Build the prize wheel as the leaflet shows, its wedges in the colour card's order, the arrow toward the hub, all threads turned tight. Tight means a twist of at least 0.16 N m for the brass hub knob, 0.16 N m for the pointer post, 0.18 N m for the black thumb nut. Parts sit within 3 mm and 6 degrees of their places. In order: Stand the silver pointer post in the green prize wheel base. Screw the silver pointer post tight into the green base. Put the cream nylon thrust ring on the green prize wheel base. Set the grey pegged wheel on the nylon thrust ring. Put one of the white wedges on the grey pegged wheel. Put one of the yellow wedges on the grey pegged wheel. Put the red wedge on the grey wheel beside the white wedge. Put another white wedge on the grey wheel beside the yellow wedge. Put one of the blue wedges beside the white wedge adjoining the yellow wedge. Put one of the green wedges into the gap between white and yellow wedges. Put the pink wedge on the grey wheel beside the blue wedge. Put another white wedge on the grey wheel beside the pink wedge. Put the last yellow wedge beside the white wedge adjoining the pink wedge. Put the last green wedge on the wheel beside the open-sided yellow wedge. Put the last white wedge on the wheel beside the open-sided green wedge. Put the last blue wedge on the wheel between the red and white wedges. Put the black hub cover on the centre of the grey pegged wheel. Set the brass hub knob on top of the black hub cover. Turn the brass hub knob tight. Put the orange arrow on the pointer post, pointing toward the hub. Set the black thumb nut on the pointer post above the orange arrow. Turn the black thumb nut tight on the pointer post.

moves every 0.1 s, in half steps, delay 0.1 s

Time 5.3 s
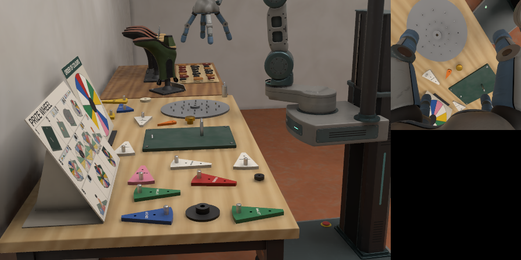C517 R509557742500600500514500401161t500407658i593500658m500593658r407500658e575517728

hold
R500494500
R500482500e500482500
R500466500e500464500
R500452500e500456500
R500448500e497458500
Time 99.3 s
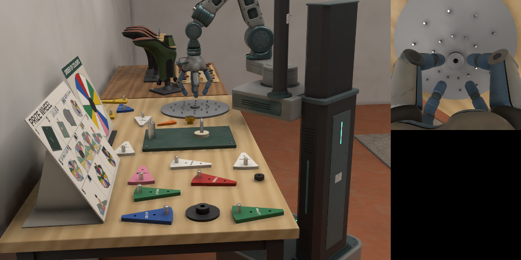C517 R495617763500600500490500599061t500460657i540500657m500540657r460500657e545499765

R497532497t500504499i495500499m500495499r506500499
R499544499t500502500i498500500m500498500r503500500
R499546499t500503499i496500499m500496499r504500499
R501540499t500499500i501500500m500501500r499500500
R500530500t500500501i500500501m500500501
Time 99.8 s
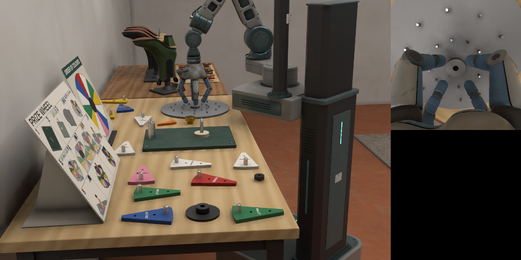C517 R495627762500600500490500599055t500463657i537500657m500537657r464500657e537501764

R500518500t500499501i501500501m500501501r499500501
R500510500
hold
hold
hold
Rt500505500i495500500m500495500r506500500
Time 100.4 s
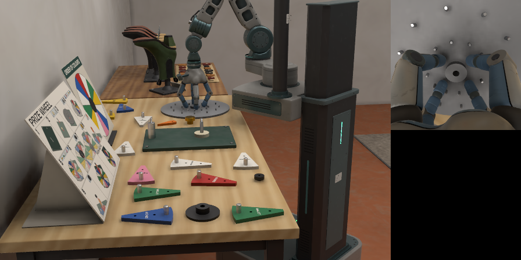C517 R495630762500600500490500599056t500462658i538500658m500538658r463500658e533503764

hold
Rt500506500i495500500m500495500
Rt500506500i495500500m500495500r506500500
Rt500505500i495500500m500495500r505500500
Rt500506500i495500500m500495500r505500500
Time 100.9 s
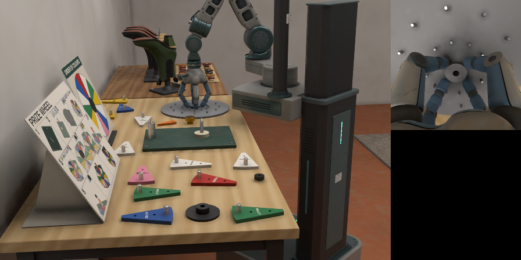C517 R495630762500600500490500599043t500470658i531500658m500531658r470500658e533503764

Rt500506500i495500500m500495500r506500500
Rt500501500i499500500m500499500r502500500
Rt500509496i487500495m500487495r514500494
Rt500517491i475500487m500475487r525500486
Rt500523488i467500481m500467481r534500480
Rt500521489r532500481
Ri469500483
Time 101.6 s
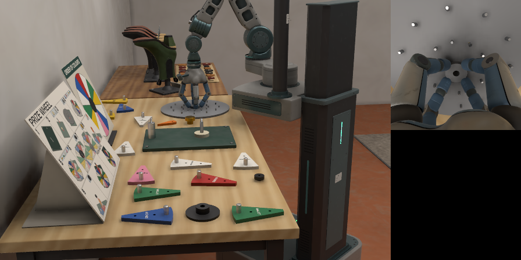C517 R495630762500600500489500599034t500474657i527500657m500527657r474500657e533503764

hold
hold
hold
R500490500
R500472500t500515493i477500488m500476488r524500488
R499448496
